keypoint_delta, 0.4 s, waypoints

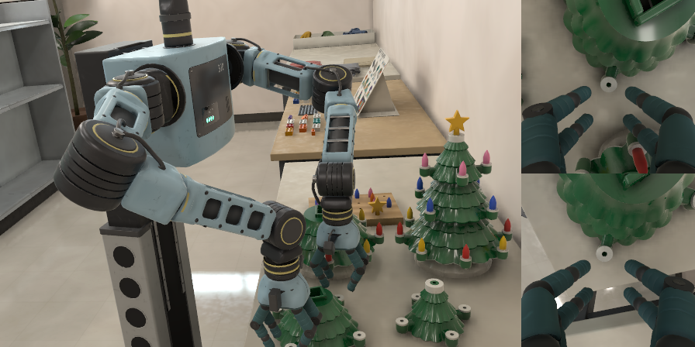R -4 585 776, 0 100 0, 93 0 -36, 37, tips 19 -27 131, 19 26 131, -19 27 131, -19 -26 131. L 113 585 963, 0 100 0, -94 0 35, 37, tips 19 26 131, 19 -26 131, -19 -26 131, -19 26 131. Base. Camera 1406, -3 33 94, 100 9 0

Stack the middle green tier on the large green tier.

R500502501505500498496500501i500500500m500499500r500500500 L500502501497501501505500498i500500500m500500500r500500500 B500500500
